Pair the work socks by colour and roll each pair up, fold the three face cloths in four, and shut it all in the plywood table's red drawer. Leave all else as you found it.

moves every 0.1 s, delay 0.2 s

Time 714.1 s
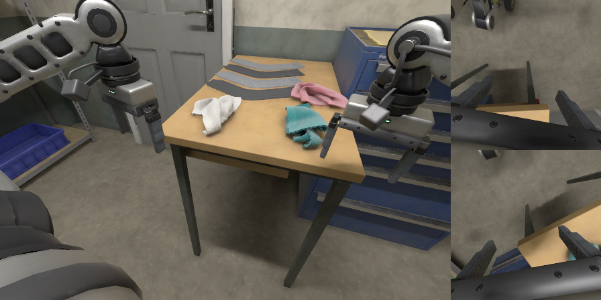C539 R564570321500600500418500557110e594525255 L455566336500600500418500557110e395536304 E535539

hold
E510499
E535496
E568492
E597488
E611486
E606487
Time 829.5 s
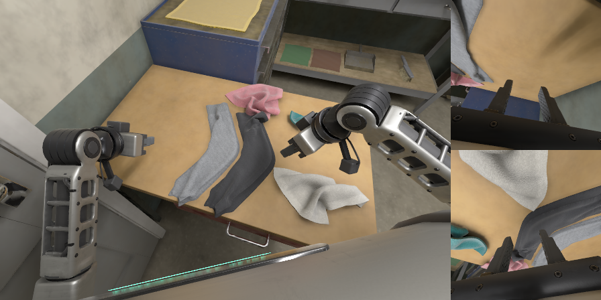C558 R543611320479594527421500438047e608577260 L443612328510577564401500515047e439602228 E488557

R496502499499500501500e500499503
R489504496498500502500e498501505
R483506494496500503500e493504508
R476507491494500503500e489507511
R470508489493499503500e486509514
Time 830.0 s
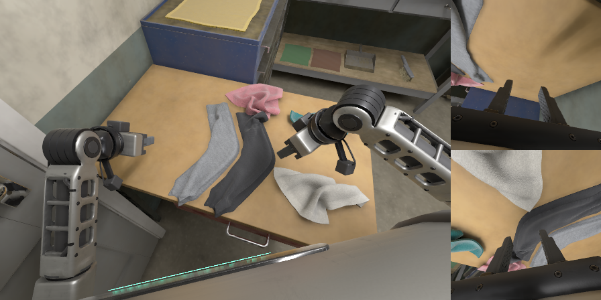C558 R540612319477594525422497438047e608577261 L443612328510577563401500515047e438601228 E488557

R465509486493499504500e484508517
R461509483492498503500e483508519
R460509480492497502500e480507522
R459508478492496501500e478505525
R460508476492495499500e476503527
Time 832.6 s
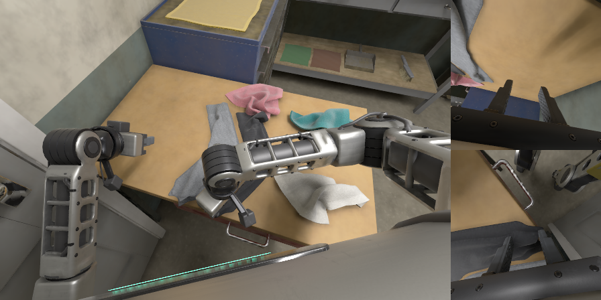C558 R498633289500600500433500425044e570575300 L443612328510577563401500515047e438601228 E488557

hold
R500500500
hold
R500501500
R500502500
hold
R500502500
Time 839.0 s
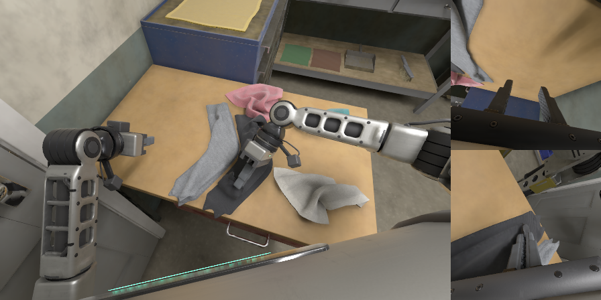C558 R509628300450567444456425450004e592572291 L443612328510577563401500515047e438601228 E488557

hold
hold
hold
R501501502500500500514
R502502503
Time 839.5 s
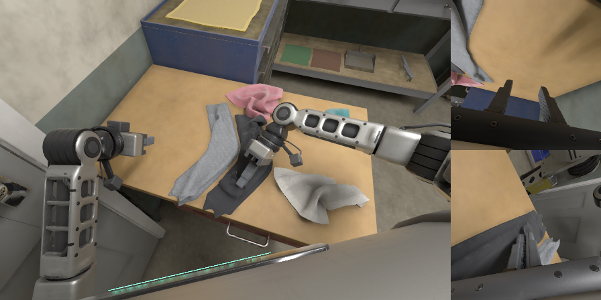C558 R510630302447561441459421454004e591573290 L443612328510577563401500515047e438601228 E488557

R505499506
R508495509
R509493511
R509492510
R510493510
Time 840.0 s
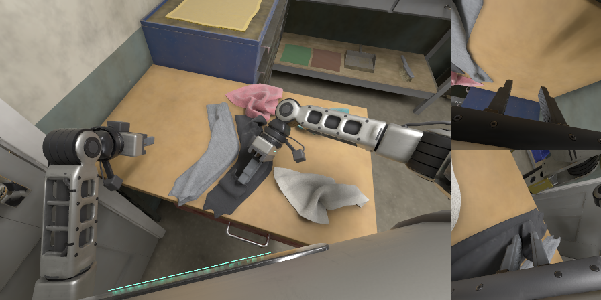C558 R512629305447561441459421454018e592572291 L443612328510577563401500515047e438601228 E488557

R509494509
R505496506
hold
hold
hold
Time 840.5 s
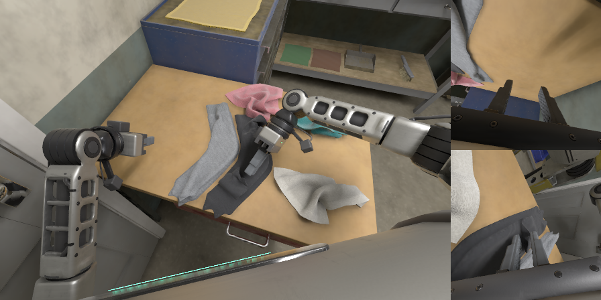C558 R516626309447561441459421454018e593570292 L443612328510577563401500515047e438601228 E488557

R496496495504500496504
R492493491508500492508
R491491489510500491500e508489503
R491491490510500491504e505489505
R491491490510500491500
R491492490510500491500
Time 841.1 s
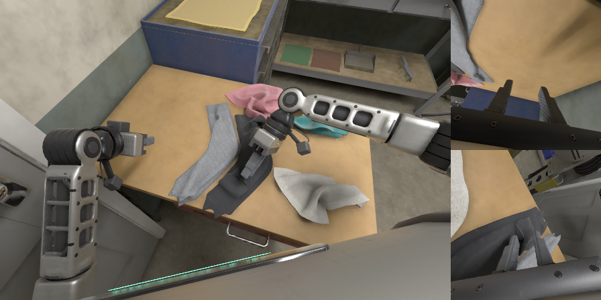C558 R514623306453571448453430447026e595567293 L443612328510577563401500515047e438601228 E488557

R490498487510499491500
R488503485511498490504
R488506485512498490500
R488506485512498490500
R488506485512497490500
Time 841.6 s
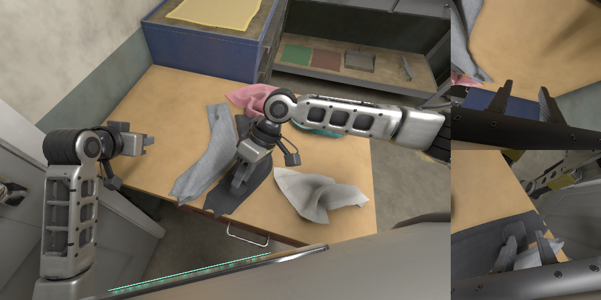C558 R508621299468587463443451434034e593565296 L443612328510577563401500515047e438601228 E488557

R488505485513497490504
R488505485513498489500
R489505485512498489500
R489504486512498490500
R489504487512498491500
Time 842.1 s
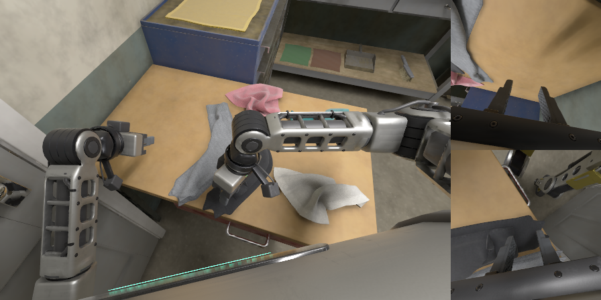C558 R502624291487598484439480423038e581569301 L443612328510577563401500515047e438602228 E488557

R493502492508499494500
R498501497502500498503
R500500500500500500500
hold
hold
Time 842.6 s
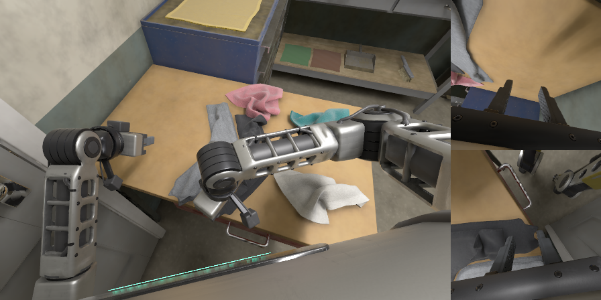C558 R498626286500600500440500420041e568573302 L443612328510577563401500515047e439601228 E488557

hold
R501509502499501500497
R501518504
R502521504500502500500
R502519504
R501512502
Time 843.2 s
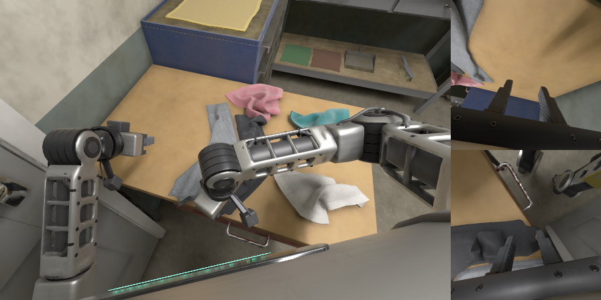C558 R498630287500600499439500421038e568574302 L443612328510577563401500515047e438601228 E488557

R500504501
R500500500500500500497
hold
hold
hold
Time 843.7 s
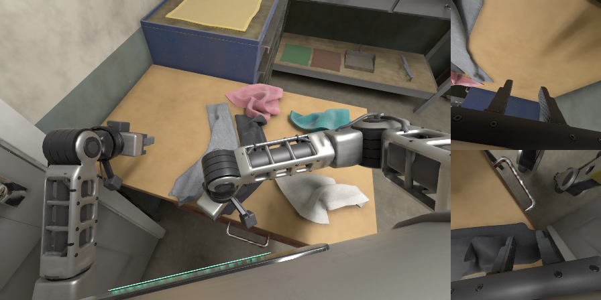C558 R498635288500600500438500421035e569575300 L443612328510577563401500515047e438601228 E488557

hold
R500501500
R500502500
R500502500
R500502500
R500502500
R500502500
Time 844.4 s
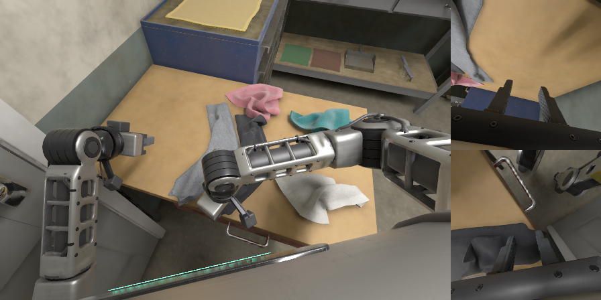C558 R498636288500600500438500422035e569575300 L443612328510577564401500515047e438601228 E488557

R500503500
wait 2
R500502500499500500490
R500502500499500501490
R500502499500500501504
hold
R500503500 L500500500
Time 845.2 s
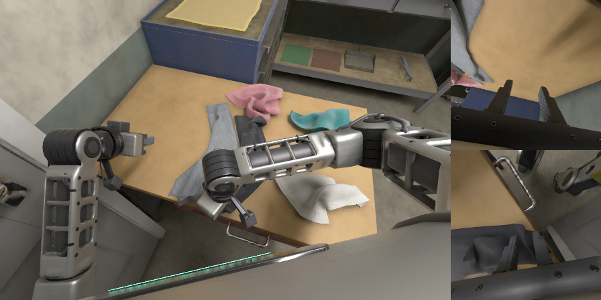C558 R498636288500600500438500422025e569575300 L443612328510577563401500515047e438602228 E488557

hold
R501503500499500500490
R500503500499500500490
R500503499
hold
R500503499500500500493
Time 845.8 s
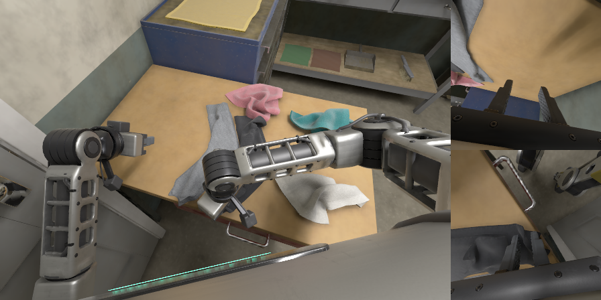C558 R498636288500600500438500421019e569575300 L443612328510577564401500515047e438601228 E488557

hold
R500503499499500500493
hold
hold
hold
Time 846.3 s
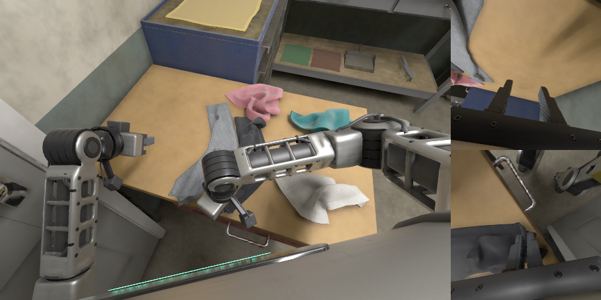C558 R498636288500600500438500422006e569575300 L443612328510577563401500515047e438602228 E488557

R500504499500500500495
hold
R501503499
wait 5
R501495501496501503500
R502489501492502506500
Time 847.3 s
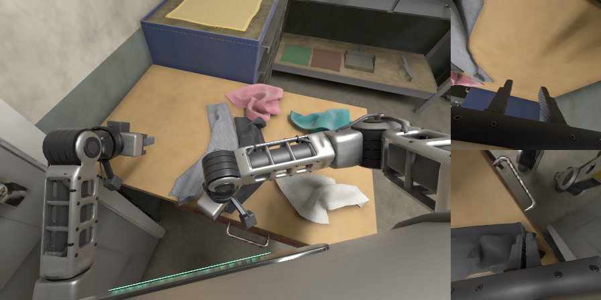C558 R498636288500600500438500422004e569575300 L443612328510577564401500515047e438602228 E488557

R502486502491502508500
R503486502491501508500
R504488503490501508500
R505492505489502508500
R505494505489502509500
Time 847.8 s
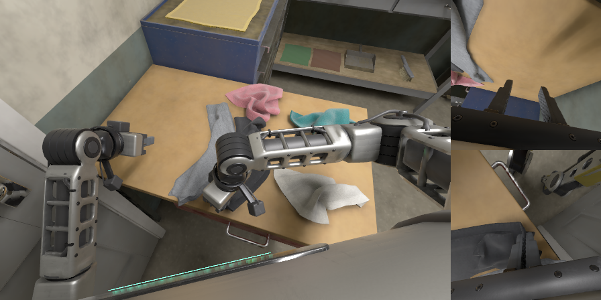C558 R499630289490599488437484424003e577573300 L443612328510577563401500515047e438601228 E488557

R505494505489502509500
R505494506490501509500
R505495507490501509500
R506497507490501509500
R507499508490501509500
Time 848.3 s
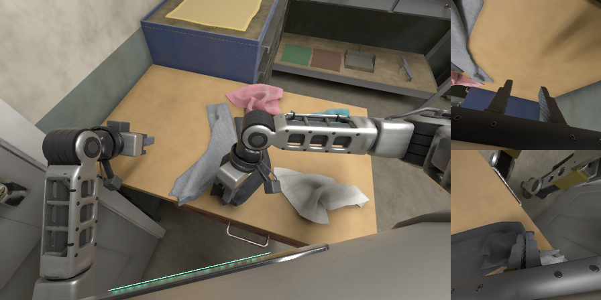C558 R502626292474591469439460431003e587570297 L443612328510577564401500515047e438602228 E488557

R508500508491501509500
R508500508491500508500
R508500509491500508500
R508501509491500508500
R509505509491500508500
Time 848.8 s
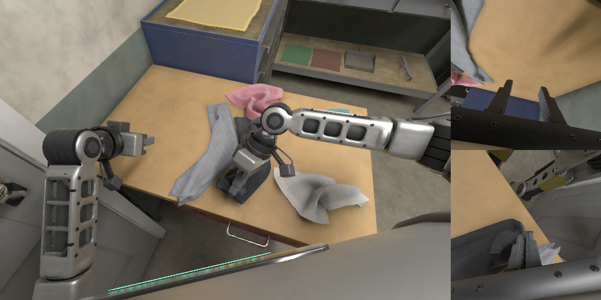C558 R505625296459579454447439441003e593569293 L443612328510577563401500515047e438602228 E488557

R509508509491500508500
R509510510491500508500
R509509510492500507500
R505505506495500505500
hold
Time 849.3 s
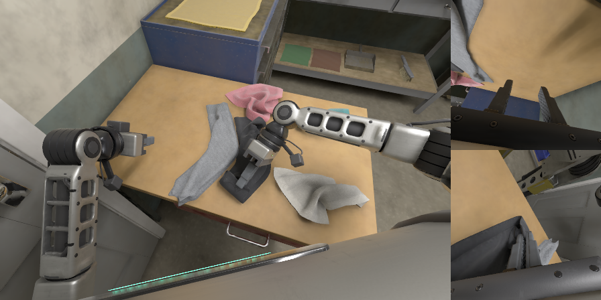C558 R510628301448563442457422453003e593572291 L443612328510577563401500515047e438602228 E488557

R500501500
hold
hold
hold
R501500502501500500514
R502499504501499499500
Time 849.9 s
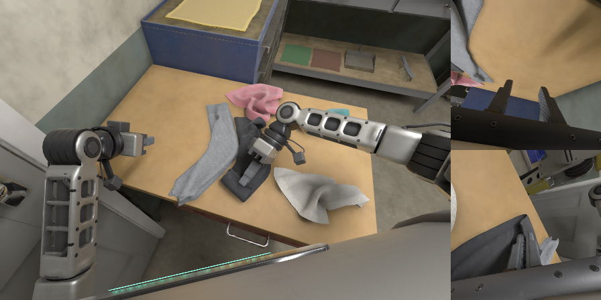C558 R512630303446558439461419457003e592573291 L443612328510577563401500515047e438601228 E488557

R505497507
R508495509
R510494510
R510493510
R509493511
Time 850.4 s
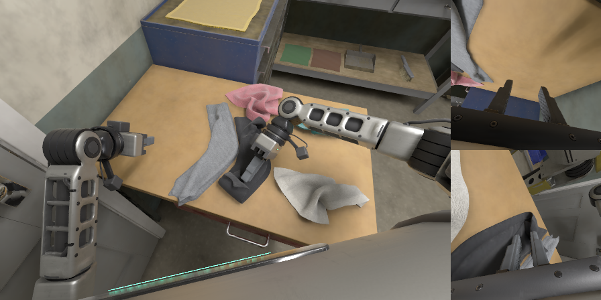C558 R514628306447559439461419456017e592572291 L443612328510577563401500515047e438601228 E488557

R508494510
R505496506
hold
hold
hold
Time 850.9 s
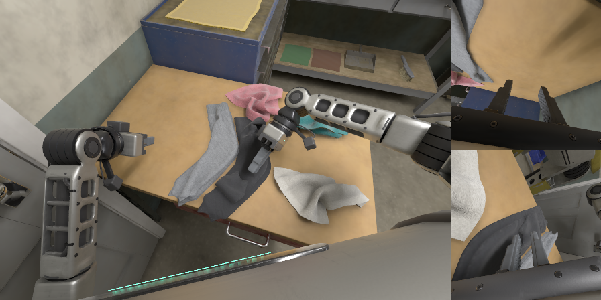C558 R518625310447559440460419456017e593570293 L443612328510577563401500515047e438601228 E488557

R496497495505500496504
R492493491509500492508
R491490489511500490500
R490490489511500491504e507488504
R491490489511500491500
R491491490511500490500
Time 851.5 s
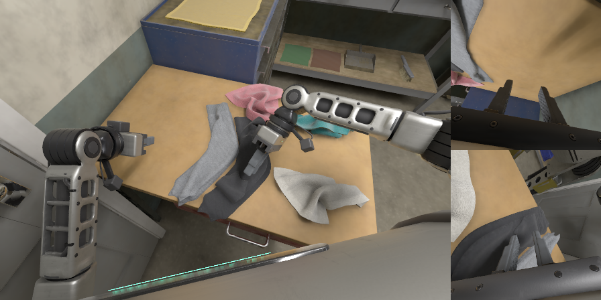C558 R515623307453570447453429447025e596567293 L443612328510577564401500515047e438602228 E488557

R493496492511500490500
R494502494512500489503
R495505495513500488500
R495505495513500488500
R495504495512500489500
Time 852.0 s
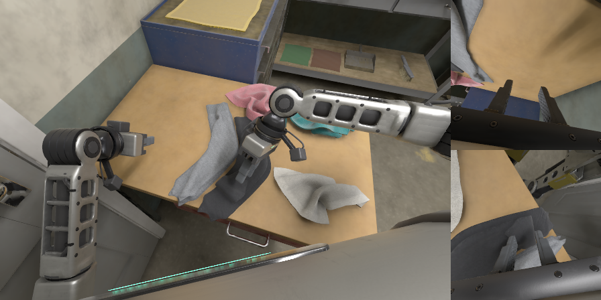C558 R512619303466586462443449436032e595563296 L443612328510577563401500515047e438601228 E488557

R495504496512500489500
R496504496513500488500
R496504496513500488504
R495503496513500489500
R495502496513500489500
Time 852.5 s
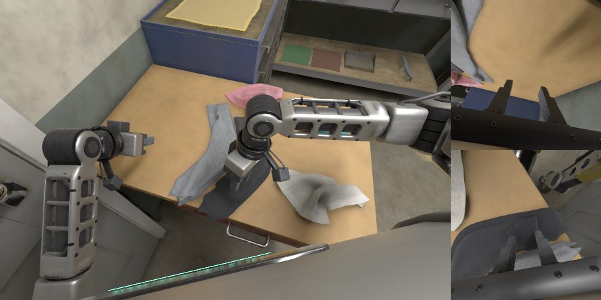C558 R509622300489598487435483426032e587565301 L443612328510577563401500515047e438601228 E488557

R496502495513500488500
R496502495513500488500
R496502496513500488500e467504506
R495502496512500488503e465499508
R495502495512500489500e462495509
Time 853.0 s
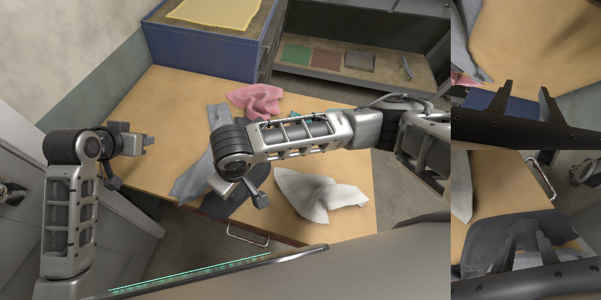C558 R506624297510599512434515426036e572568305 L443612328510577563401500515047e438601228 E488557

R496501496512500489500e463495507
R498500497508500493500e477497504
hold
R500500500
hold
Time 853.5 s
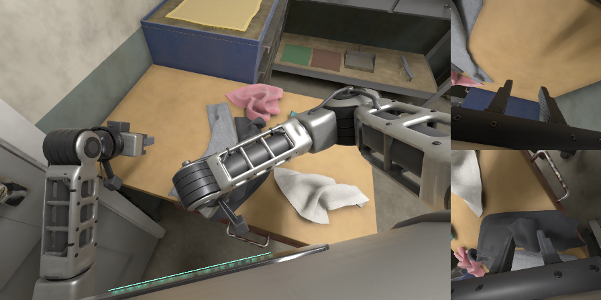C558 R504624295528591532440542432039e554567308 L443612328510577563401500515047e439601228 E488557

hold
hold
hold
R496503496495498504500e504494503
R492507492490495507496e507490506
R490508490488494509500e510493504
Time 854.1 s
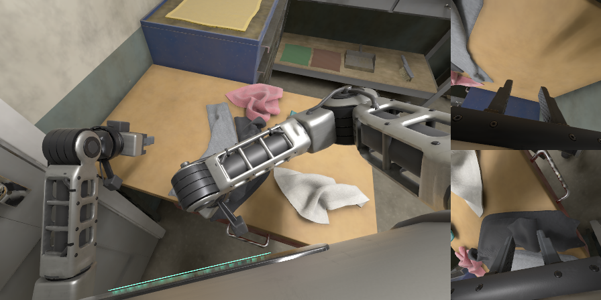C558 R504624295528591532440543432039e554567308 L443612328510577563401500515047e438601228 E488557

R489507489488495509500
R489506490488495509500
R490507490488494509496
R490507490488494509500
R491508490489495508500
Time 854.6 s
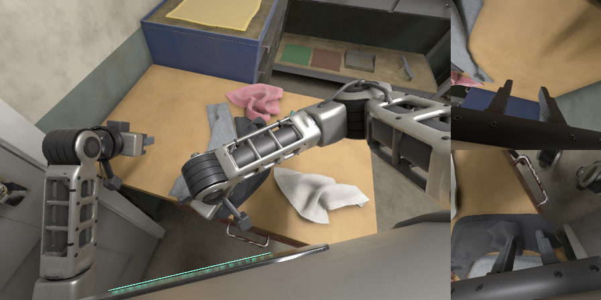C558 R499628290512598514442518421035e559565309 L443612328510577563401500515047e438601228 E488557

R495513493493497505500
R498516498
R500512500
hold
hold
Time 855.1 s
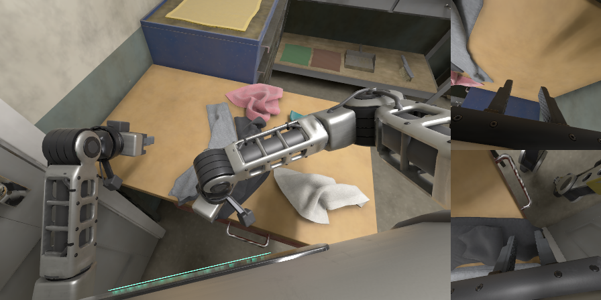C558 R495634286500600499447500415031e564567307 L443612328510577563401500515047e438601228 E488557

hold
R500500500
R500501500
R500502500
hold
R500501500
R500502500
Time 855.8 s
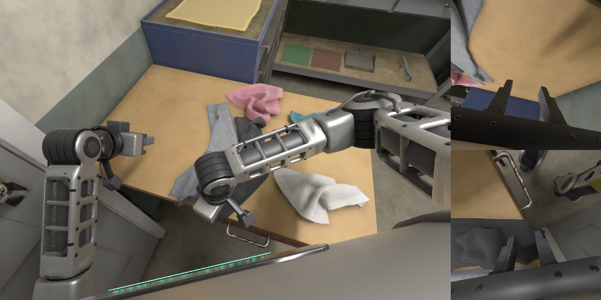C558 R495635287500600500447500415031e564568307 L443612328510577563401500515047e438601228 E488557

hold
R500503500
hold
hold
R500502500500500500490
R500502500500500500490
R500503500500500500490
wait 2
R500502500499500501500
R500503500499500501490
hold
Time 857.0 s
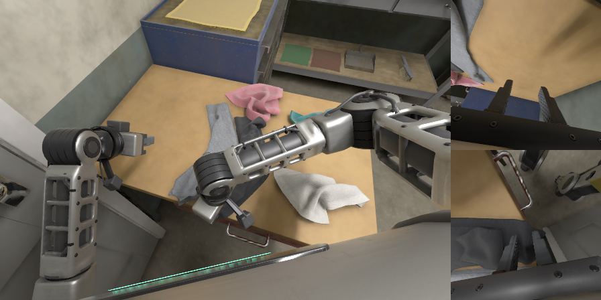C558 R495635287500600500447501415022e563568307 L443612328510577564401500515047e438601228 E488557

hold
hold
R501503499500500500493
hold
R501504499499500499503
hold
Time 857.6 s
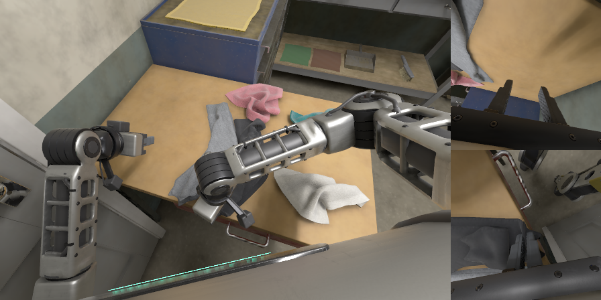C558 R495635287499600500447500415006e564568307 L443612328510577564401500515047e438601228 E488557

R501504500500500500495
hold
hold
hold
R501503500
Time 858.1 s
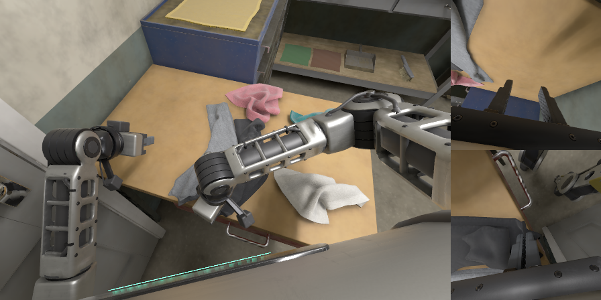C558 R495635287500600500447500415003e563568307 L443612328510577563401500515047e438601228 E488557

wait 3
R502495501496500502500
R504489502492500505500
R504485503490500506500
R503484503489500506500
R504486505489500506500
R506490507489500507500
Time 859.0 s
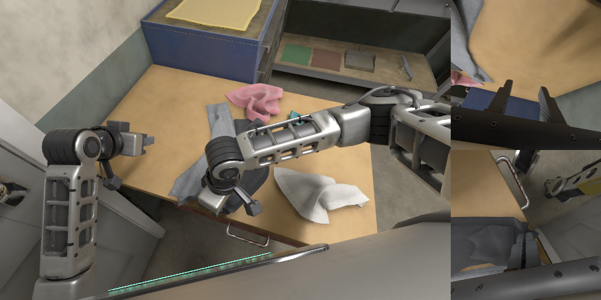C558 R496630287493599488448486416003e569566307 L443612328510577563401500515047e438601228 E488557

R507492508488501508500
R507492507488501508500
R507492507488501507500
R507492508488501507500
R509495510489501508500
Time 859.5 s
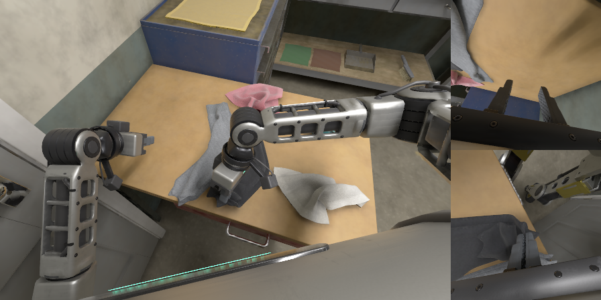C558 R500625291480592468450462422003e581562305 L443612328510577564401500515047e438601228 E488557

R510500511490502508500
R511502510490502507500
R510501511490501506500
R510501511489501506500
R510502511490502507500
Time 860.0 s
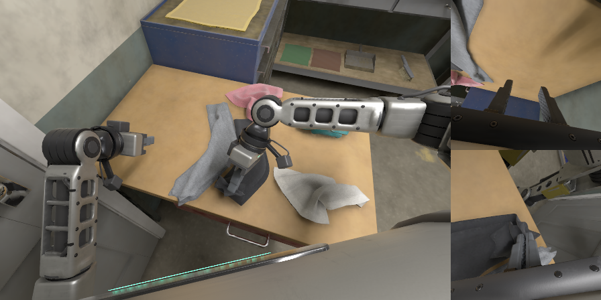C558 R505624297467581451455441433003e589562301 L443612328510577563401500515047e438602228 E488557

R511505511492502506500
R511508511493501505500
R510509511493501504500
R510509511494502504500
R511508511494502504500
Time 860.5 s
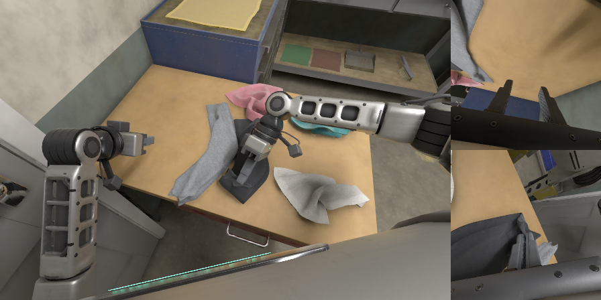C558 R511626303457567439461426445003e590564298 L443612328510577563401500515047e438601228 E488557

R510508510494501504500
R506505506497501503500
hold
R500500500500500500500
hold
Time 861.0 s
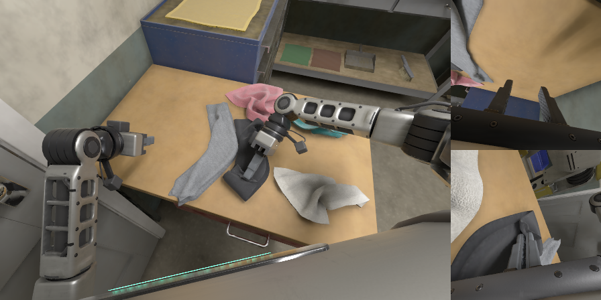C558 R515630307451559435465419453003e589568297 L443612328510577563401500515047e438601228 E488557

hold
R501501501500500500515
R501501502
R504498506
R507494510
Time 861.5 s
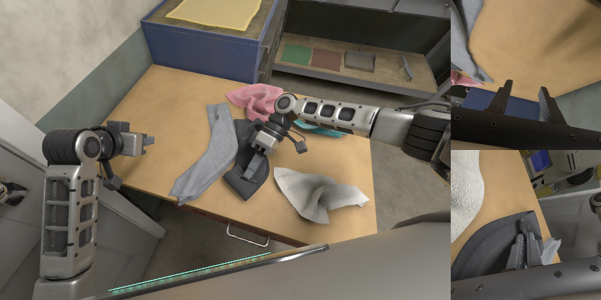C558 R515630308452559435465419453017e588568297 L443612328510577563401500515047e438601228 E488557

R509493512
R508493511
R508493511
R508494510
R505497506
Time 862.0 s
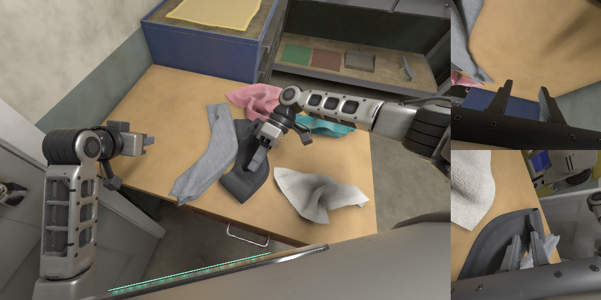C558 R519627313452559435465419453018e589566298 L443612328510577563401500515047e438601228 E488557

hold
hold
hold
R496496495505500496504e508491501
R493491491510501492508
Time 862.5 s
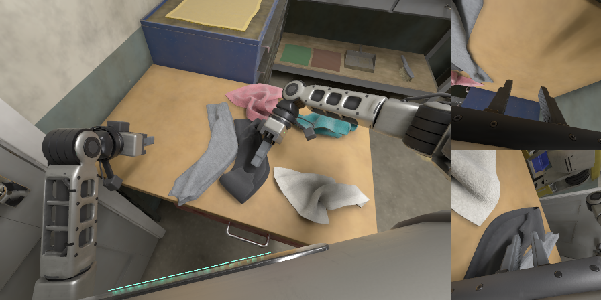C558 R521626315452559435465419453018e589565299 L443612328510577563401500515047e438601228 E488557

R492489489512501491500
R492489489512501491504
R491490489511502491500
R492491489511502491500
R493496491512501490500
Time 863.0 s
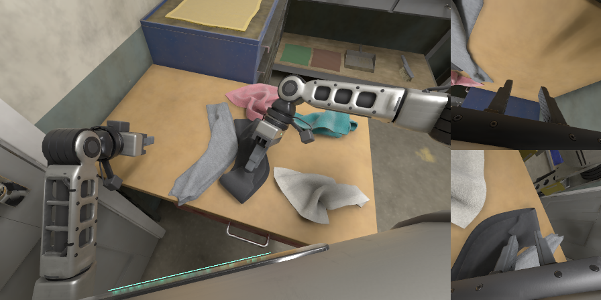C558 R517621310460576449453435440030e595559299 L443612328510577563401500515047e438601228 E488557

R494501493513501489500
R494504494513501489500
R495505494513501489504
R495505495513501488500
R495504495513502488500
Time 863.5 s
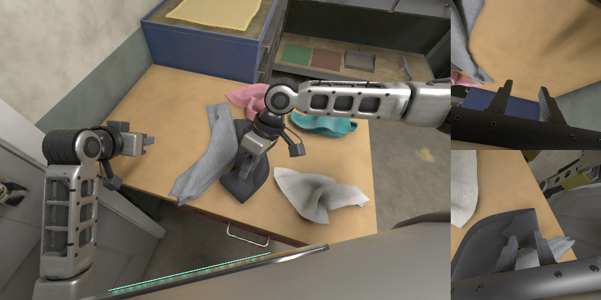C558 R513620306476592469442461429030e594555301 L443612328510577563401500515047e438601228 E488557

R495503495513502489500
R496503495513501489500
R496504495513501488500
R495503495513502488504e472503511
R495502494513502489500e470502511
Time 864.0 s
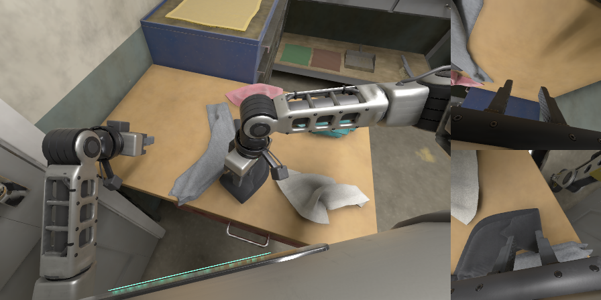C558 R511622303496600494435493425034e585556306 L443612328510577563401500515047e438601228 E488557

R496502495513501489503e468505508
R496502494512501488500
R495502494512501488500
R495502494513501489500
R495501495512501490500e464503502
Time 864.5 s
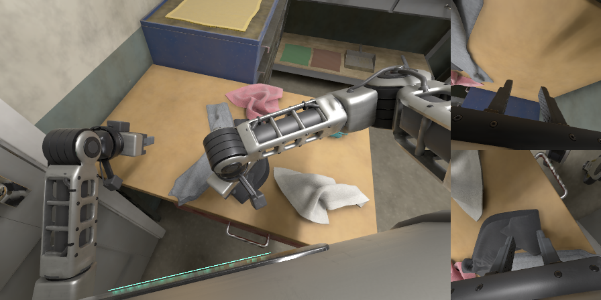C558 R508624300518597518435525429038e569559311 L443612328510577563401500515047e438602228 E488557

R497500497508501493500e475499502
hold
hold
hold
R498506498e496497502
